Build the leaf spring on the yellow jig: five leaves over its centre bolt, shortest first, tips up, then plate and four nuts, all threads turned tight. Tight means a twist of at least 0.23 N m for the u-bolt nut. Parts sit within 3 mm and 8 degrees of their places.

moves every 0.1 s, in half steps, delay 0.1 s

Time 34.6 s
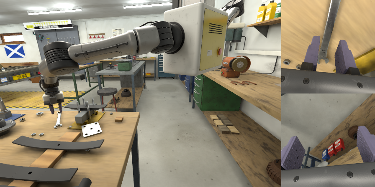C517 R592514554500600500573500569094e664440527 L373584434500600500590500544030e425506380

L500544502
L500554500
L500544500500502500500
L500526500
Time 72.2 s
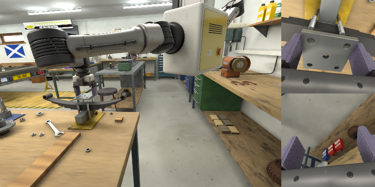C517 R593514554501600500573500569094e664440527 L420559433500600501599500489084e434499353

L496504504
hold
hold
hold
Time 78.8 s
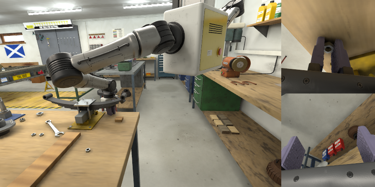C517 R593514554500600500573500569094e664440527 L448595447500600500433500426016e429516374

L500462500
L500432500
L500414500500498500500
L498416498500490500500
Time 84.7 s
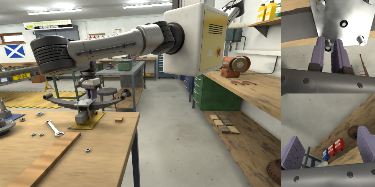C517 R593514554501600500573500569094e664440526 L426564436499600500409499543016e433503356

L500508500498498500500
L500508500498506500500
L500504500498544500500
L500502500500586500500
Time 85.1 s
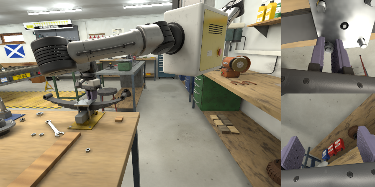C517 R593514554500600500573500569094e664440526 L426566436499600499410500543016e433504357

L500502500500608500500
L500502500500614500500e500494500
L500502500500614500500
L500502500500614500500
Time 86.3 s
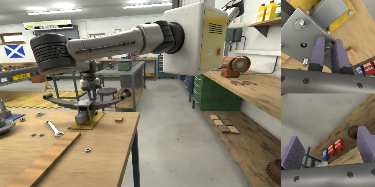C517 R592514554500600500573500569094e664440527 L426566436500600501591500541016e433502356

L500502500500614500500
L500502500498612500500
L500502500498612500500e496494506
L500502500500614500500
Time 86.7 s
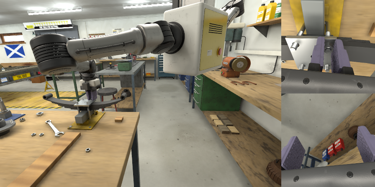C517 R592514554500600500573500569094e664440527 L426566436501600500593500463016e433502356

L500502500500614500500
L500502500500614500500
L500502500500614500500
L500502502500612500500
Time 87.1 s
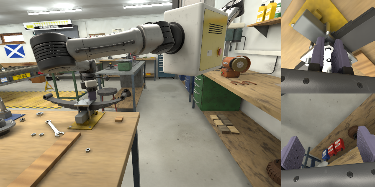C517 R592514554500600500573500569094e664440527 L426566436501600500538500408016e432502357

L500502502500612500500
L500502500500612500500
L500502500500614500500e498494506
L500502500498614500500
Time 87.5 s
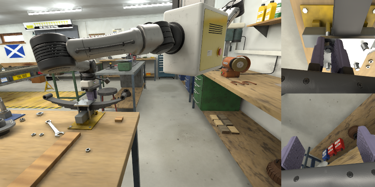C517 R592514554500600500573500569094e664440527 L426566436500600499461500408016e432502357

L500502500500614500500
L500502500500606500510
L500502500500568500509
L500500500500528500500
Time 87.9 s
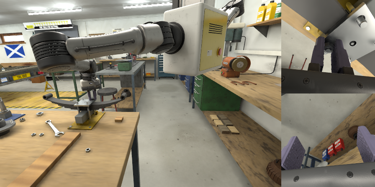C517 R593514554501600500573500569094e664440527 L426566436500600499407499463016e432501357

hold
hold
hold
L500500500500492500500
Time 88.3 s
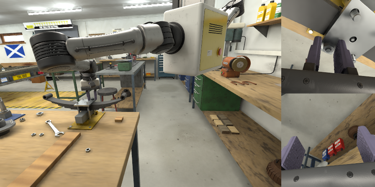C517 R593514554501600500573500569094e664440527 L426566436500600499403500475025e432501357

L500500500500456500500
L500498500502414500500
L500498500502390500500
L500498500500386500500
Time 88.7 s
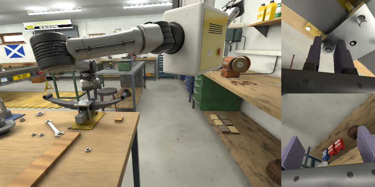C517 R593514554500600500573500569094e664440527 L426566436500600500415500447025e432501357

L500500500500386500500
L500500502500386500500e498494502
L500500500500386500500
L498500500500386500500
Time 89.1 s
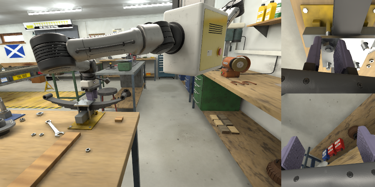C517 R593514554501600500573500569094e664440527 L426566436500600500479500402025e432501357

L500502500500386500500
L500500500500386500500
L500500500500386500500
L500500500500386500500
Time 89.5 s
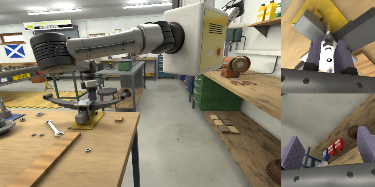C517 R593514554501600500573500569094e664440527 L426566436500600500556500417025e432501357

L500500500500386500500
L500500500500386500500
L500500500500386500500
L500500500500386500500e498494504
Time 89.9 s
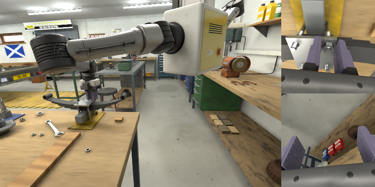C517 R593514554501600500573500569094e664440527 L426566436500600500596500473025e433502356

L500500500500386500500
L500498500500386500500
L500500500500384500500
L500500500500386500500
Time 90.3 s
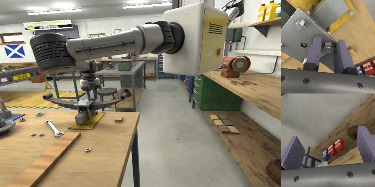C517 R592514554500600500573500569094e664440527 L426566436500600500581500559025e432502357

L500500500500386500500
L500500500500386500500
L500500500500386500500
L500500500500386500500
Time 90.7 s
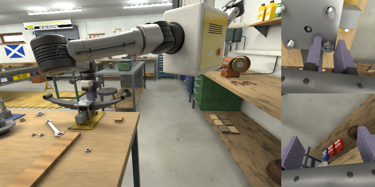C517 R593514554500600500573500569094e664440527 L426566436500600500513500599025e433503356

L500500500500386502500
L500500500500394502475
L500500500500430500500
L500500500
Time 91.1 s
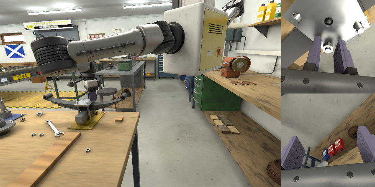C517 R593514554501600500573500569094e664440527 L426566436499600500439500579025e433504356

L500502500500494500500
hold
hold
hold
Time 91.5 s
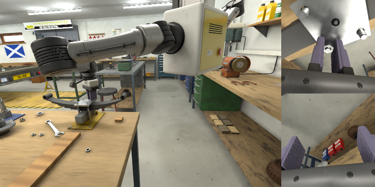C517 R593514554501600500573500569094e664440527 L426566436500600500429500570016e433504356

hold
L500502500500546500500e498490500
L500502500500590500500
L500502500500614500500
L500502500500614500500
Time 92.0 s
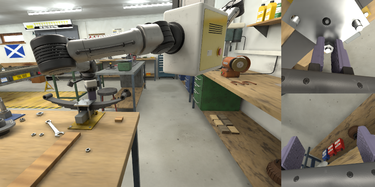C517 R592514554500600500573500569094e664440527 L426566436500600500462500592016e433503357

L500502500500616500500
L500502500500616500500
L500502500500614500500
L500502500500614500500
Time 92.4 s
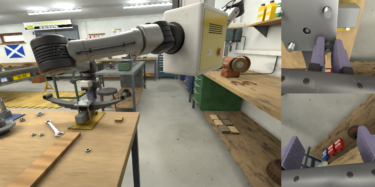C517 R593514554500600500573500569094e664440527 L426566436500600500540500591016e433503356

L500502500498616500500
L500502500498616500500
L500502500498614500500e498494500
L500502500500614500500
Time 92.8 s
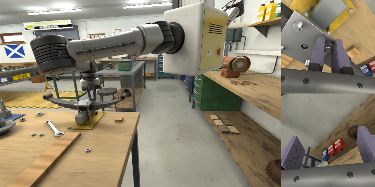C517 R592514554500600500573500569094e664440527 L426566436500600500594500534016e433503356

L500502500500614500500
L500502500500614500500
L500502500498614500500
L500502500498614500500
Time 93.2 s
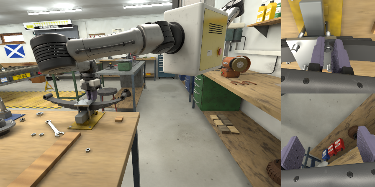C517 R593514554500600500573500569094e664440527 L426566436500600500590500456016e433502356

L500502500500614500500
L500502500500614500500e498492502
L500502500500614500500
L500502500500614500500
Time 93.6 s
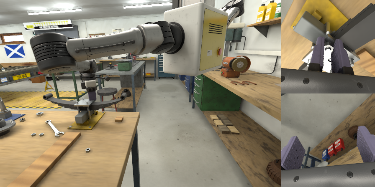C517 R592514554500600500573500569094e664440527 L426566436500600500531500405016e432502357

L500502500500614500500
L500502500500614500500
L500502500498616500500
L500502500498616500500
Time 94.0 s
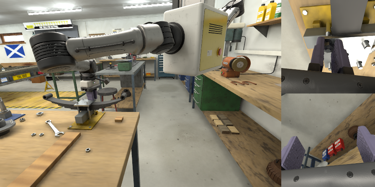C517 R592514554500600500573500569094e664440527 L426566436500600500453500412016e432501357

L500502500500614500500
L500502500500606500510
L500500500500570500509
hold
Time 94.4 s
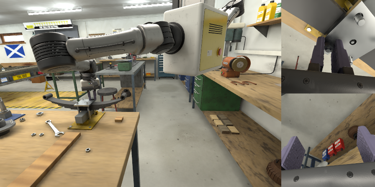C517 R592514554500600500573500569094e664440527 L426566436500600500405500469016e432501357

hold
L500500500500500500500
hold
L500500500500492500500
L500500500500454500500e498494506
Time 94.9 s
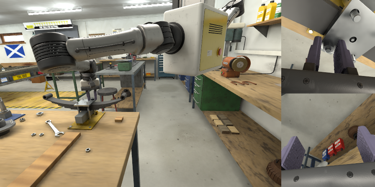C517 R593514554500600500573500569094e664440527 L426566436500600500403500475025e432501357

L500500500500414500500
L498500502500392500500
L500502500500386500500
L500500500500386500500
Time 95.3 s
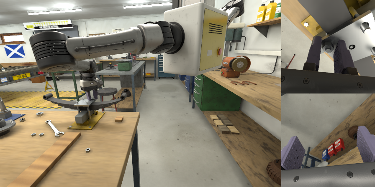C517 R592514554500600500573500569094e664440527 L426566436500600500427500431025e432501357

L500500500500386500500
L500500500500386500500
L500500500500386500500
L500500500500386502500
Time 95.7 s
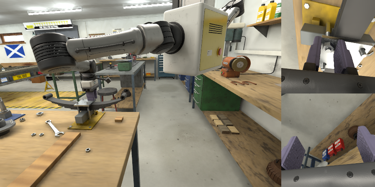C517 R592514554500600500573500569094e664440527 L426566436500600500499500400025e432502357

L500500500500386500500e500498498
L500500500500386500500
L500498500500386500500
L500502500500386500500
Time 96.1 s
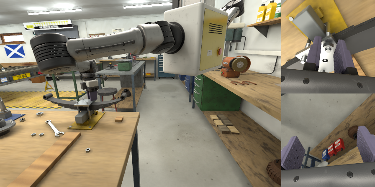C517 R593514554501600500573500569094e664440527 L426566436500600500571500430025e432502357

L500500500500386500500
L500500500500386500500e500498498
L500500500500386500500
L500500500500386500500
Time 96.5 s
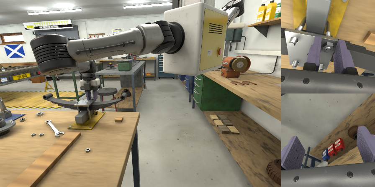C517 R593514554501600500573500569094e664440527 L426566436500600500600500503025e433502357

L500500500500386500500
L500500500500384500500
L500500500500386502500
L500500500500386500500e498494502
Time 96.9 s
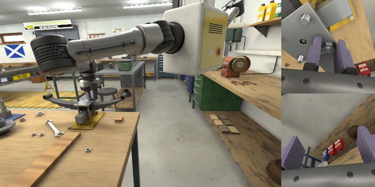C517 R593514554501600500573500569094e664440527 L426566436500600500567500574025e433503357

L500500500500386500500
L498498500500386500500
L500500500500386500500
L502500500502386500500
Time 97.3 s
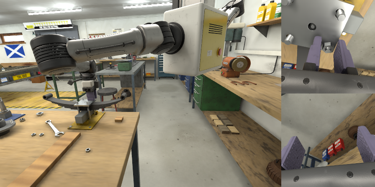C517 R592514554500600500573500569094e664440527 L426566436500600499493501600025e432503357

L500500500500392502500
L500500500500430502500
L500500502500472500500
hold
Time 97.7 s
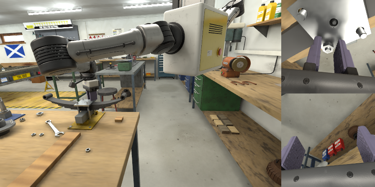C517 R593514554500600500573500569094e664440526 L426566436499600500431500572025e433503357

L500500500500500500475
hold
hold
hold
hold
